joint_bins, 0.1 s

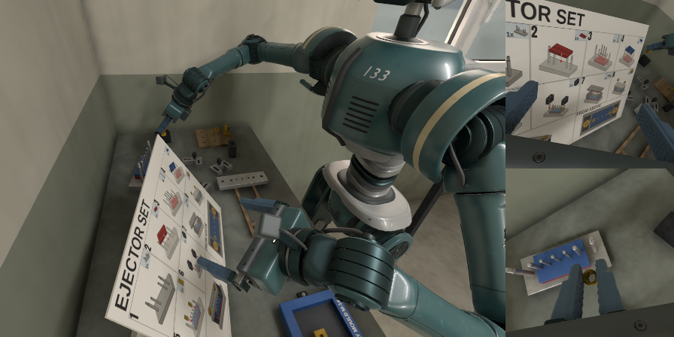R joints 76 69 -89 109 -133 65 70, 529 -375 1006, 56 -19 -81, -32 -95 0, 15. L joints 1 42 6 128 -97 63 -12, 429 189 1093, 52 -75 -40, -71 -64 28, 110. Torso joints 482. Base. Camera 498 461 1424, -28 -76 -58, -95 30 7

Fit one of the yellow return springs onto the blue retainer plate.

128 127 128 124 134 119 111 1 128 128 128 128 128 128 128 255 128 128 128 128
